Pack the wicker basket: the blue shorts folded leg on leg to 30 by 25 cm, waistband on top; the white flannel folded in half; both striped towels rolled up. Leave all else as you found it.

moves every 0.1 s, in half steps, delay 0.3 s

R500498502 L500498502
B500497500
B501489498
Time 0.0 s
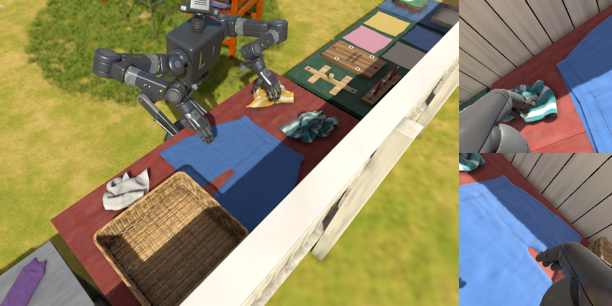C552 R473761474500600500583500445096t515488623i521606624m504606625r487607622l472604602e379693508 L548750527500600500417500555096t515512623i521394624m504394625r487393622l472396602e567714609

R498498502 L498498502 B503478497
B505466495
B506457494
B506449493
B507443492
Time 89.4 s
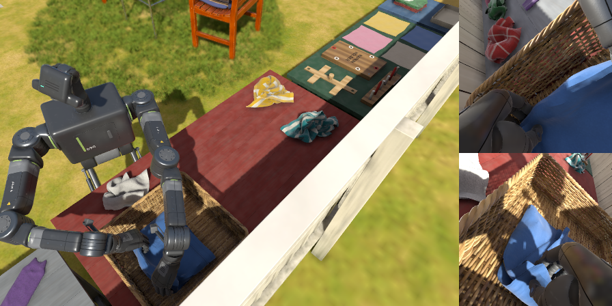C552 R416783350499600491575507565001t517554618i521572625m503568626r488566622l472569609e326741353 L451783323516599505562486578003t519444618i520423625m504428626r487430621l472427609e441731412

L499498506
Ll500501500
Lt501481488i501515497
R501498504
hold
R501498504
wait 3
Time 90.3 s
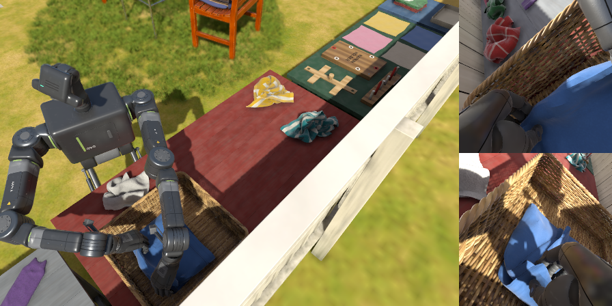C552 R416783351498600491576507565001t517554618i521572625m503568626r488566622l472569609e326741353 L451783323516599505562486577003t519444619i520423625m504428627r487431621l472429609e439731411

Rt502514492m501488496 Lt500482489i500514497
Rt500500499i500492498m501494497r500504500l500503500 Lt498499498i500509499m501509497r500497501l500497500e489498496
Rt498476506i500501500m501504499r500509500l500509500 Lt496526505i501502500m500498498r500492501l500492500
Rt498464506i500505500m501509499r500511500l501511500 Lt496540505i501498500m500493498r500490500l500491500
Rt498464504i500507501m500511500 Lt497538503i501496500m500491499r501491500l500493500
Rt499480501m500507500 Li500496500
Rt499494500m500502500l500501500 Lt500508500i500498500m500498500r500499500
Lt500500501i500499500
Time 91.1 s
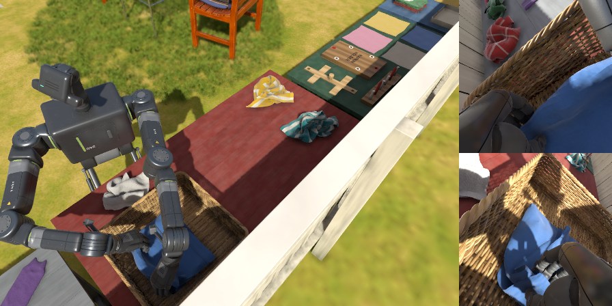C552 R416783351498600491576507565024t516534623i521573625m504572625r487574622l472577609e326741353 L451783323516599505562486578025t516466623i521424625m504426625r487424622l472422609e438730411

hold
R501496504t500501500 Li500501500
hold
L499496506
hold
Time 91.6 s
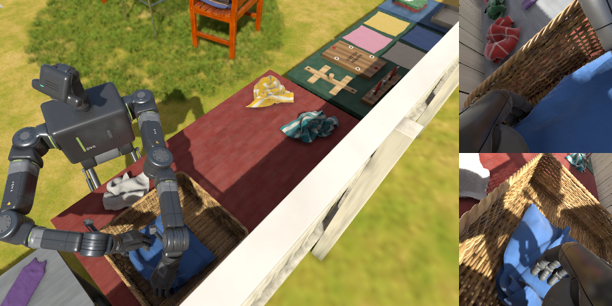C552 R416783351498600491576507565048t515515624i521578626m504578625r487578622l473580609e326741353 L451783323516599505562486578051t515486625i521420625m504420625r487420622l472419609e438730411

hold
hold
R503496504 L499496508
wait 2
Le491500495
hold
Li500501500
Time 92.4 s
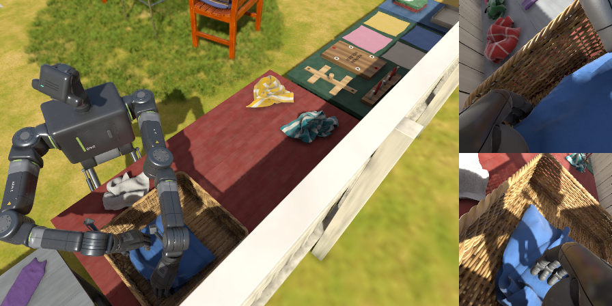C552 R417782351498600491576507565047t515516624i521578626m504578625r487578622l473580609e327741353 L451782323516599505562486578050t515486625i521420625m504420625r487420622l472419609e438730411

hold
hold
Li500501500
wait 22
Li499501501
hold
hold
Li500501500
hold
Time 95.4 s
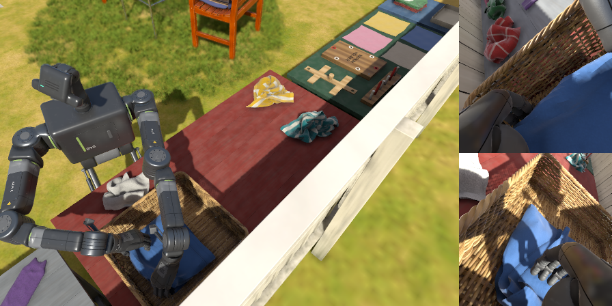C552 R417782351498600491576507565047t515516624i521578626m504578625r487578622l473580609e327741353 L451782323516599505562486578050t515486625i521421626m504420625r487420622l472419609e437729411

Li501501499
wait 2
R500496502 L499494506
R500484502 L499482506498500500500e547512516
R500470502502500498500 L499468508494500501500i500499500e577514524
R500448502504500497500 L504450513490500504500e590510538
R498434502503502495500 L503434518488500504500e575496536
R496422501503510495500 L500424522488494504500m500501501e569488537
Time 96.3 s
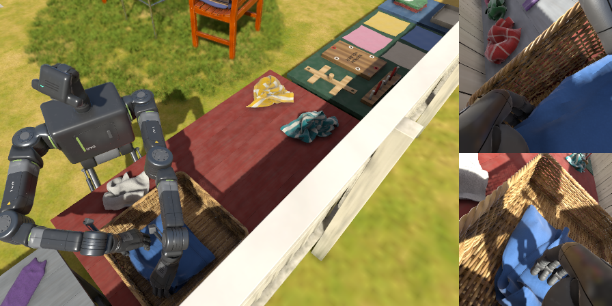C552 R417781351499600491576507565047t515516624i521578626m504578625r487578622l473580609e327741353 L451781323516599505562486578050t515486625i521422625m504420625r487420622l472419609e439730411

R490422500504518497500 L501422528492486503500
R483416493506526499500 L502420536495478505500
R474418490506530499500 L502424546497476507500
R467420483504532499500e463460498 L503428552497476505500
R460424480504534499500e457458499 L499432557497474505500
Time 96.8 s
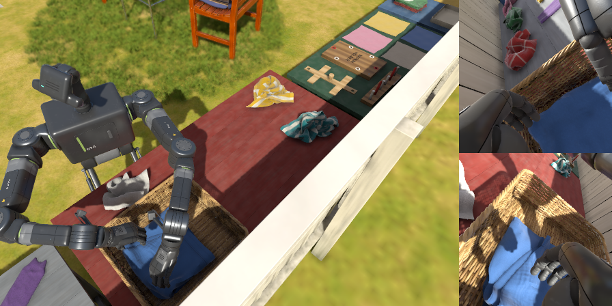C552 R416765351501600495580503559047t515516624i521578626m504578625r487578622l473580609e325734352 L452765327514599498557494582050t515486625i521421625m504421626r487420622l472419609e459729421

R456436479504534501500 L493444554497474505500
R456452481504532501500 L488458547497474507500
R458466479504532499500 L481472534499474506500
R460476478502534500500 L476482526499472504500
R460482478502534500500 L469488521501470504500
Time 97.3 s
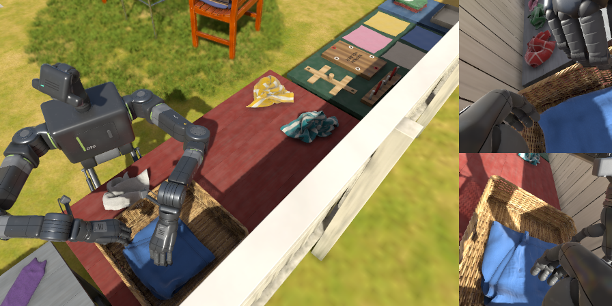C552 R407748346500600499593501536047t515516624i521578626m504578625r487578622l473580609e316725351 L451750339510599497539499592050t515486625i521421625m504421626r487420622l472419609e472724433

R460484478500532500500 L467490522499470504500
R460486476500532500500 L467492524501470504500
R460488476500534500500 L467494524501470504500
R458490477500534500500 L464492524501470504500e498484500
R457490475498534500500e457488511 L460494525499472504500e495482497
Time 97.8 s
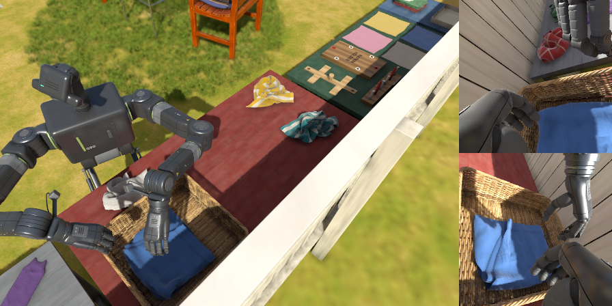C552 R397743340500600500600500506047t515516624i521578626m504578625r487578622l473580609e303723353 L444747345506600498514501599050t515486625i521421625m504421626r487420622l472419609e476722438

R455490473498532500500 L457492523499472504500
R455490473500532500500 L457494523501470504500
R455494471500534500500 L455494524501470504500
R454494469500534502500 L453496522501470504500
R454494469500532502500 L451498520501472504500
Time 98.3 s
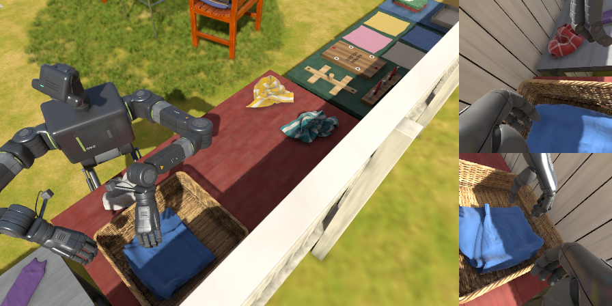C552 R386741333500600500598499479047t515516624i521578626m504578625r487578622l473580609e292721355 L434745350503600499490501599050t515486625i521421625m504421626r487420622l472419609e475718437

R455494473500530500500 L453498520501474504500
R464496480500524500500 L460498517500478502500
R475496486498516500500 L474496513500484502500
R489498494 L485496507
R498498498 L497498505
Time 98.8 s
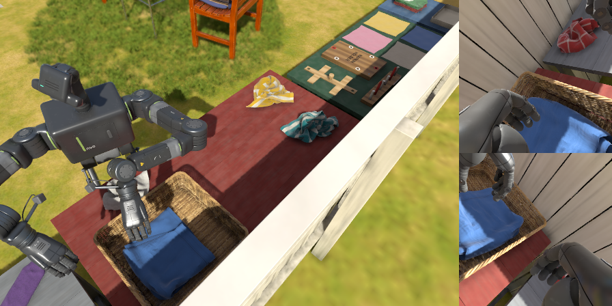C552 R377740326500600500590500456047t515516624i521578626m504578625r487578622l473580609e286721357 L424745354500600500469500595050t515486625i521421625m504421626r487420622l472419609e471716434

R502498502500500500500
hold
hold
hold
hold
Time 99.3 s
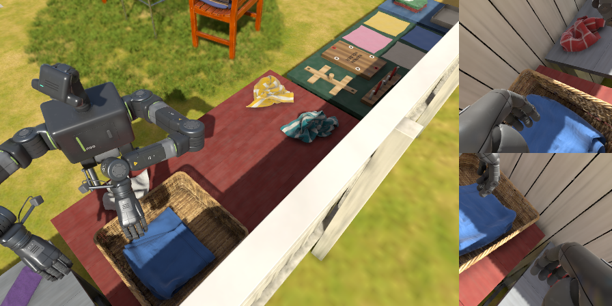C552 R374740324500600500588500452047t515516624i521578626m504578625r487578622l473580609e284721358 L421745355500600500464499593050t515486625i521421625m504421626r487420622l472419609e469715432

L501498504
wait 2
L503498504 B498502501
B490506505
B480514511
B468521517
B459527522
B452531526
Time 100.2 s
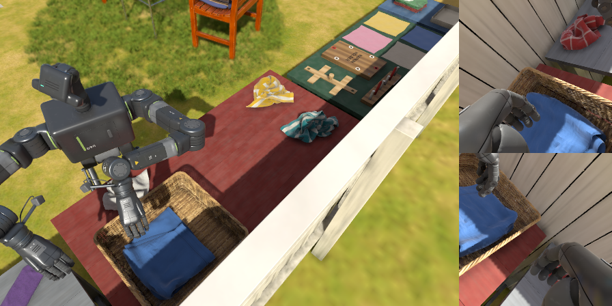C552 R377741328500600501588500453047t515516624i521578626m504578625r487578622l473580609e286721361 L423746359500600501463499593050t515486625i521421625m504421626r487420622l472419609e470715438

B446535529
B444537530
B443537530
B446535529
B450532527
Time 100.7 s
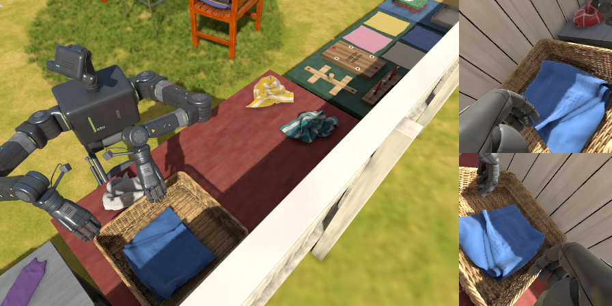C552 R391740361500600500592500461047t515516624i521578626m504578625r487578622l473580609e298721385 L435745397500600501455499589050t515486625i521421625m504421626r487420622l472419609e474715478

B456529524
B464524519
B475517513
B486509508
hold
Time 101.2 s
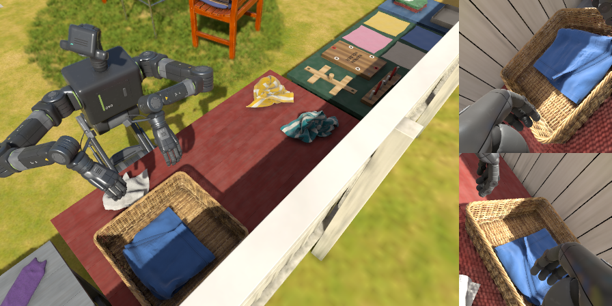C552 R402740392500600500595500469047t515516624i521578626m504578625r487578622l473580609e306721406 L442745431500600500447500585050t515486625i521421625m504421626r487420622l472419609e474715512

hold
hold
hold
hold
hold
